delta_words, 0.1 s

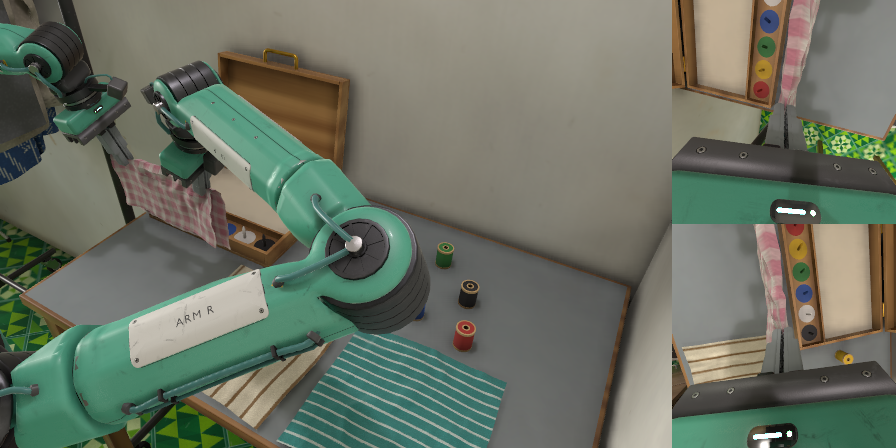R -222 476 725, -14 92 36, 50 -24 83, 2. L -384 477 821, 25 96 14, -50 25 -83, 2. Base. Camera 676, 0 61 79, 100 0 0

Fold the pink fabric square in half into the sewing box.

R right 0 open 1 L right 0 open 1 B500500500
